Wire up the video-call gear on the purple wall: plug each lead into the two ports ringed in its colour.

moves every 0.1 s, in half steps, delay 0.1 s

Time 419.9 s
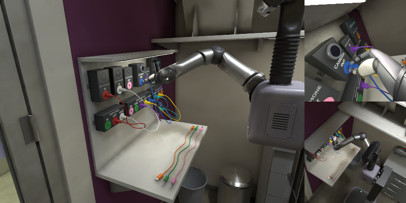C517 R488545490414527543549518586001t508530604i518549606m505538553r492537546e576516483

R492500505498494504500
R493502507498496502500i499491496
R497502510500500500500i499496498
hold
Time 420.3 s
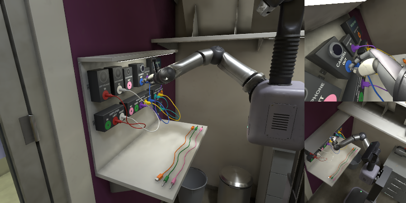C517 R486545489413526542547519586000t508534603i517536601m505538553r492537546e576516483

Ri500495498
hold
Rt507514495i501495497
Rt507515495i501494497
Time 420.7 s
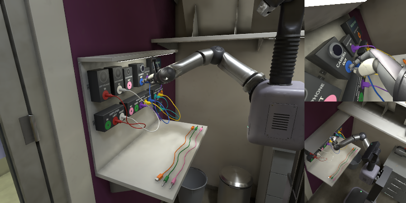C517 R487545489413526543548518586000t507534603i515536602m505538553r492537546e576516483

hold
R497502508i501495498
R500500504504502502500t506508497i500502500m500499502r500499502
R500498502506502503500t505494500i498515503m500498506r500497505
R500498502506502503500t505485501i498523503m500500506r500497508
Rt505484501i498521503m500499505r500498507
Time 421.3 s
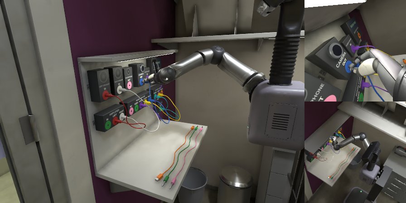C517 R487545489414525543548517586000t508533603i516540602m505537555r492536548e576516483

Ri497516501m500500503r500500507
R496502500t500495500i497510500m500500504r500500505
R498502500i498505500m500500504r499501504
R500500502i500499500m500500504
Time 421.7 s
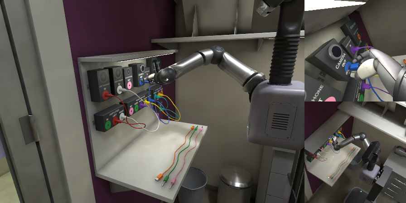C517 R487544489414524544549516586019t513518604i512562605m505537561r492534556e576515482

Rm500500503
R498500502i501497500
hold
Rr500499499
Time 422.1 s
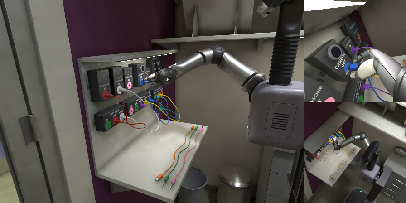C517 R488544489414524544549516586019t513518604i512562605m505537564r491534558e576515483

Ri500499500
hold
Rm500500499r500499499
Rr501500498
hold
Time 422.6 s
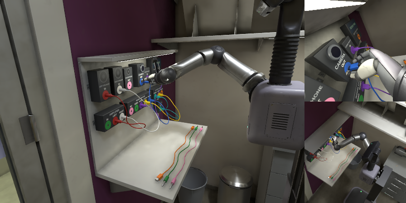C517 R488544489414524544549516586019t513518604i513561605m505536564r491534557e576515483

Rm499500499
hold
hold
hold
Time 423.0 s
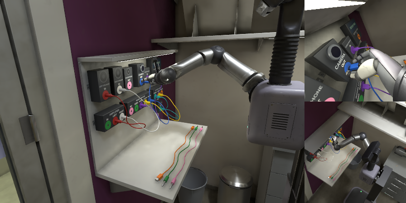C517 R488545490414524544549516586018t513518604i513561605m505536563r492534555e576515483

Rr499499500
R498500498500498496500
R498504500501496484500
R498504500504494474500
R498506500505494464500
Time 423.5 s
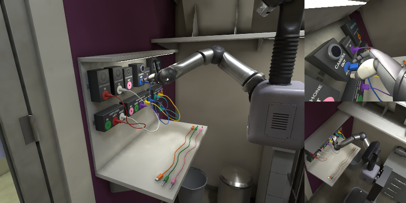C517 R488545490414529543548513587018t513518604i513561605m504536562r491533555e577515483

R498506498505494462500t500504500i500496500m501500500
R498506498505496460500
R498506498505496466500i500496500r500501501
R498502498t500503500i500501500
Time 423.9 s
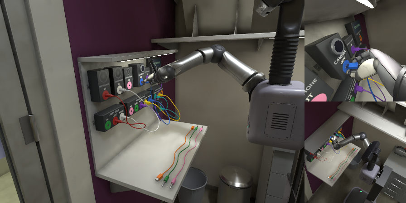C517 R488546490420542542547502588014t513521604i513559605m505536562r491533555e577514482

R498500498501498488500t500503500
Rt500503500
Rt500503500
Rt500503500
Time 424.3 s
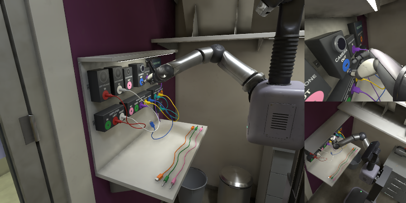C517 R487547490423548542546498589012t513524604i513560605m506536562r491534556e576513481

Rt500503500
Rt500503500
Rt500503500
Rt500503500
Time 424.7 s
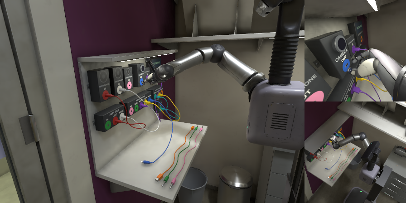C517 R487547490423548542546498589008t513528604i513560605m506536562r491534556e576513481

Rt500503500
Rt500503500
hold
Rt500503500
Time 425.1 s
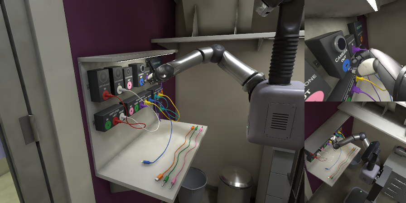C517 R487547490423548542546498589005t513531604i513560605m506536562r491534556e576513481

hold
Rt500503500
Rt500503500
hold
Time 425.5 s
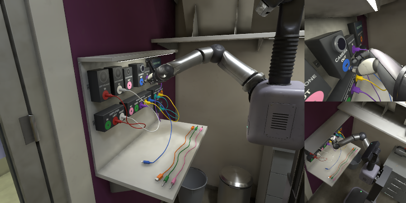C517 R487547490423548542546498589002t513534604i513560605m506536562r491534556e576513481

Rt499500500i500499500
Rt500503499i500494499m500500499r500500499
Rt500502500i500497500m499500500
Rt500502500i500496500
Ri500497501m500500501
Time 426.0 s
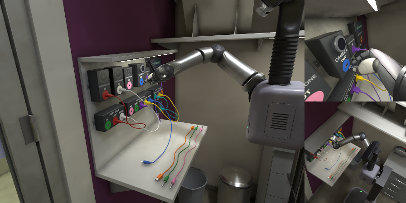C517 R487547490423548542546498589000t513537604i513557605m505536562r491534555e576513481

Ri500496500
Ri500495500
Ri500494500
R507504491498502502500t500488501i499500500
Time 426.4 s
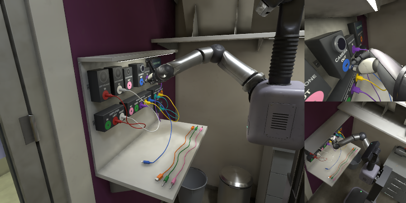C517 R487547490423548542546498589000t513537604i513553606m505536562r491534555e576513481

R516514479492506505500t500488500
R521528468483510511500
R519542463473514516500i500502500
R511552463464516519500
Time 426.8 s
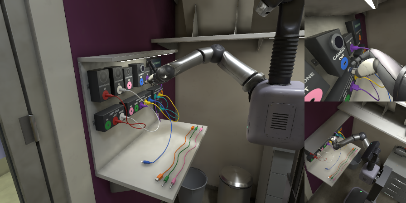C517 R489549487422547542549504587006t513526604i513553606m505536563r491534555e576514481

R505558464460520523500
R501560466458520523500e481538512
R499558468456520522500
R497556470456520522500
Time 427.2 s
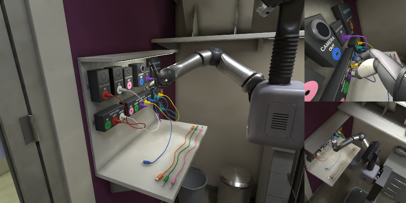C517 R490557483421547540555524580007t513525604i513553606m505536563r491534555e573518482

R496554472454520522500
R498552472454522522500
R499552470454522520500
R501550468454522520500
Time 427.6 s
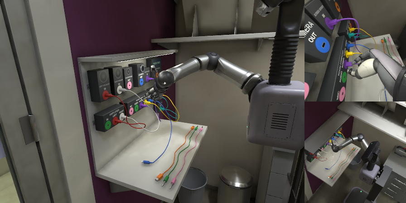C517 R490566478420547537558549565007t513525604i513553606m505536563r491534555e571523484

R503550466454520518500
R505546464454520518500
R507546462454522516500
R509544463454522516500
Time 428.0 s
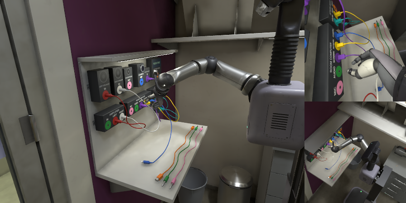C517 R490574474419547535559568544007t513525604i513553606m505536563r491534555e571528486

R511544461454524516500
R514542459455524514500
R516540459455524514500
R516540459455524514500
